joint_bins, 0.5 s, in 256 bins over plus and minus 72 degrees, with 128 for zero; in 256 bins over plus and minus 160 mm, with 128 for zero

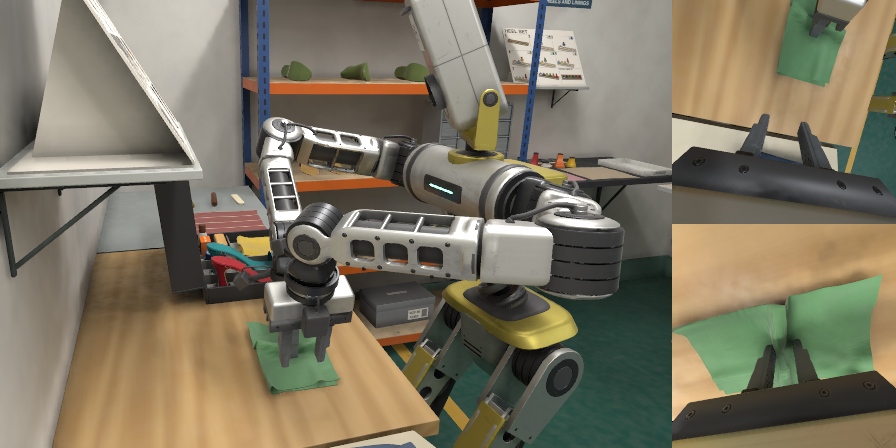R joints 103 13 -119 98 -80 63 86, 405 -19 14, 0 0 -100, -12 -99 0, 25. L joints 102 50 -102 97 -69 76 -52, 460 184 122, -3 -29 -96, -99 11 0, 41. Torso joints 340. Base. Camera 710 824 531, -40 -87 -30, -91 41 2

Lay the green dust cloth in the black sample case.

128 128 128 129 128 128 129 11 128 128 128 128 128 128 128 94 128 128 128 128
